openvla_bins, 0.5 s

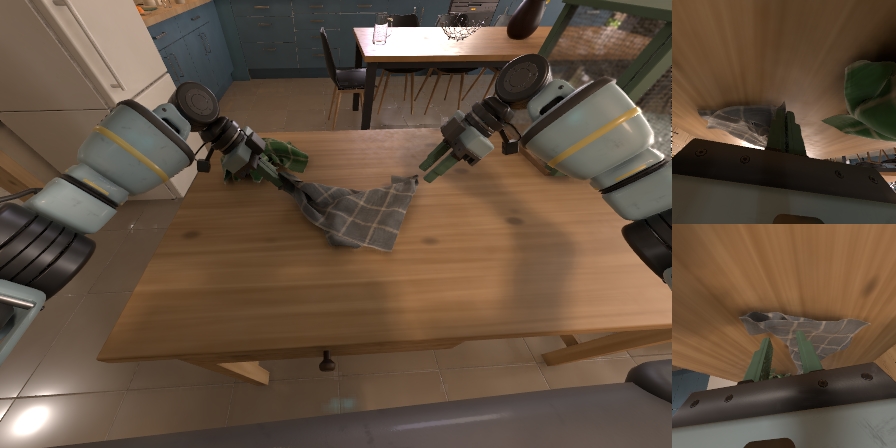R 213 -122 518, -51 56 66, -1 76 -65, 33. L -142 -107 545, 57 50 65, -8 -76 65, 2. Base. Head -5 50. Camera 1192, 0 -64 -77

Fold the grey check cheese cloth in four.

88 174 83 120 190 134 71 128 128 128 128 128 128 0 128 128 128 128 128
